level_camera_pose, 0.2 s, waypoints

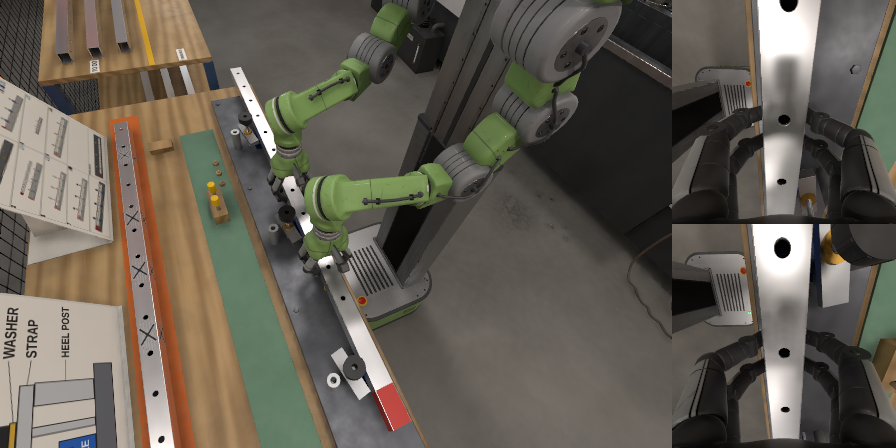R -67 690 569, 0 100 0, -91 0 -41, 33, tips 18 -24 146, 18 25 146, -18 25 146, -18 -24 146. L 27 693 354, 1 100 1, -91 1 -41, 33, tips 18 24 145, 18 -25 146, -18 -25 146, -18 24 145. Base. Camera 752, 7 83 56, 100 -8 0
R483673392500600500409500459033t500500500i500500500m500500500r500500500 L507673338501600501409501459033t500500500i500500500m500500500r500500500 B500500500

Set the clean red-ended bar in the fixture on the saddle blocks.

R483672392500600500409500459018t500531485i500457476m500457476r500542477 L507674338500600500409501459018t500470485i500543476m500543476r500459478
